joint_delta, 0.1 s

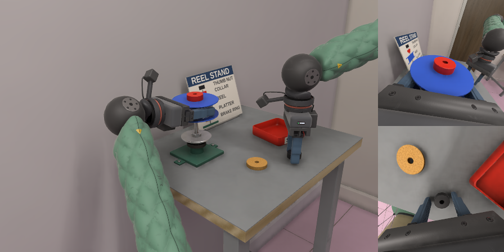R joints -48 126 46 119 -74 72 23, 668 -310 18, 0 0 -100, 49 -87 0, 50. L joints 59 -2 -26 71 -82 81 -53, 888 -202 135, -23 -96 -15, -97 23 0, 87. Torso joints 459. Camera 417 439 418, 57 -73 -39, -80 -60 -4

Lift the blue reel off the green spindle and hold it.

L511503510505504501515494
